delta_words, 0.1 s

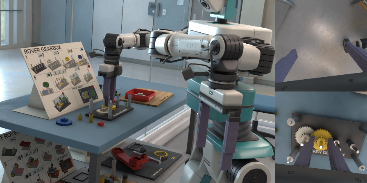R -89 447 1638, 0 100 0, 42 0 91, 34. L 211 357 911, 0 100 0, -26 0 96, 128. Base. Camera 1351, 2 23 97, 100 -8 0

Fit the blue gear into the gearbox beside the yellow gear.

R up 35 L right 0 B500500500
